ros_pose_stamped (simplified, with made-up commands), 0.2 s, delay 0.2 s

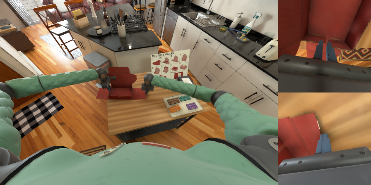R 662 -101 18, 3 3 -100, -7 -100 -3, 0. L 691 257 65, 2 -6 -100, -100 7 -2, 12. Base. Head -3 54. Camera 132 -3 778, 58 -3 -82, -5 -100 0
right_pose: {position: {x: 0.6622, y: -0.1010, z: 0.0177}, orientation: {x: -0.999, y: 0.035, z: -0.013, w: 0.016}}
right_gripper: {position: 0.0000}
left_pose: {position: {x: 0.6908, y: 0.2566, z: 0.0652}, orientation: {x: 0.683, y: -0.730, z: 0.028, w: 0.014}}
left_gripper: {position: 0.0117}
base: {forward: 0.0000, left: 0.0000, turn_left: 0.000}
head: {pan: -0.045, tilt: 0.949}

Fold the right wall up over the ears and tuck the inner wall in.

right_pose: {position: {x: 0.6586, y: -0.0765, z: 0.0640}, orientation: {x: -0.980, y: 0.020, z: -0.066, w: 0.189}}
right_gripper: {position: 0.0150}
left_pose: {position: {x: 0.6874, y: 0.2556, z: 0.0476}, orientation: {x: 0.683, y: -0.730, z: 0.018, w: 0.020}}
left_gripper: {position: 0.0131}
base: {forward: 0.0001, left: 0.0000, turn_left: 0.001}
head: {pan: -0.043, tilt: 0.946}
